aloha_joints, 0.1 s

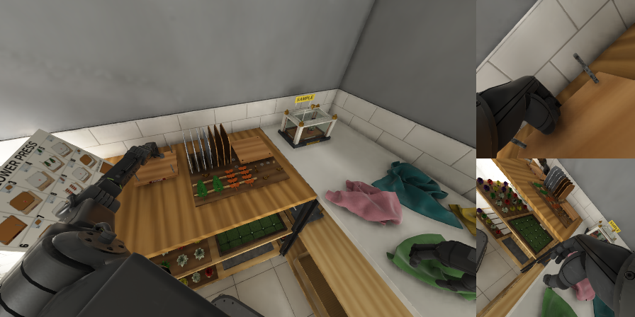R joints 118 95 -121 126 104 -55 -31, 383 -299 986, 0 0 -100, 54 84 0, 30, tips 13 18 105, 19 61 105, 5 60 106, -9 34 55, -18 33 50. L joints 18 57 -10 50 32 -21 32, 518 713 834, 30 25 -92, -71 -59 -39, 0, tips 18 -37 67, 15 -41 105, 5 -37 62, -8 -34 55, -18 -32 50. Torso joints 725. Base. Head 26 43. Camera 128 37 1401, 66 32 -68, 44 -90 0
[0.312, 0.998, -0.167, 0.881, 0.550, -0.372, 0.550, 0.00, 0.018, -0.037, 0.067, 0.015, -0.041, 0.105, 0.005, -0.037, 0.062, -0.008, -0.034, 0.055, -0.018, -0.032, 0.050, 2.056, 1.655, -2.113, 2.204, 1.818, -0.968, -0.545, 0.37, 0.013, 0.018, 0.105, 0.019, 0.061, 0.105, 0.005, 0.060, 0.106, -0.009, 0.034, 0.055, -0.018, 0.033, 0.050, 0.725, 0.000, 0.000, 0.000, 0.452, 0.750]

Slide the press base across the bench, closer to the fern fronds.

[0.120, 0.999, -0.023, 1.066, 0.419, -0.436, 0.694, 0.00, 0.018, -0.038, 0.068, 0.015, -0.041, 0.105, 0.005, -0.036, 0.063, -0.008, -0.033, 0.056, -0.018, -0.032, 0.051, 2.056, 1.657, -2.112, 2.205, 1.818, -0.969, -0.546, 0.37, 0.013, 0.018, 0.105, 0.019, 0.061, 0.106, 0.005, 0.060, 0.106, -0.009, 0.034, 0.055, -0.017, 0.033, 0.050, 0.725, 0.000, 0.000, 0.000, 0.451, 0.750]
